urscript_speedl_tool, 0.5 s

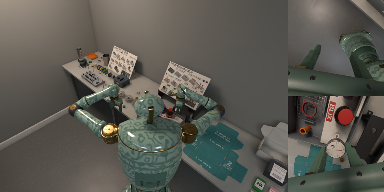R 281 1019 1004, -3 100 0, 24 1 97, 42. L -216 980 961, 1 100 -1, 92 -1 -39, 68. Base. Camera 2008, 0 65 76, 100 0 0

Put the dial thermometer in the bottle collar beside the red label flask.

speedl(in_tool([-0.001, 0.003, 0.027, 0.00, 0.00, 0.00]), a=5) # right
rq_move(166) # right
speedl(in_tool([0.000, 0.000, 0.000, 0.00, 0.00, 0.00]), a=5) # left
rq_move(97) # left
set_base([0.000, 0.000, 0.000])
